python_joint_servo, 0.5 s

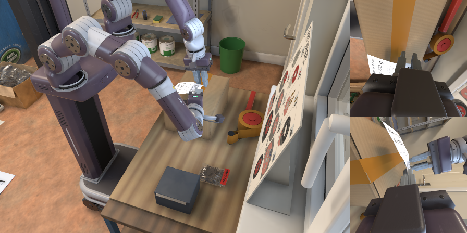R joints 6 57 36 55 -109 -91 -59, 483 -18 212, -19 97 -15, -3 15 99, 0. L joints -20 21 35 87 -8 28 117, 474 54 203, 17 1 -99, 99 0 17, 18. Torso joints 747. Base. Camera 743 -815 896, -30 66 -69, 93 36 -6
right.servo_j([0.098, 0.988, 0.623, 0.956, -1.898, -1.597, -1.021])
right.gripper.move(0.000)
left.servo_j([-0.349, 0.363, 0.611, 1.517, -0.138, 0.497, 2.036])
left.gripper.move(0.018)
torso.move(0.747)
base.move(0.000, 0.000, 0.000)

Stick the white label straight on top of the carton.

right.servo_j([0.068, 1.104, 0.610, 0.771, -1.942, -1.692, -0.947])
left.servo_j([-0.415, 0.325, 0.599, 1.604, -0.150, 0.500, 2.132])
left.gripper.move(0.015)
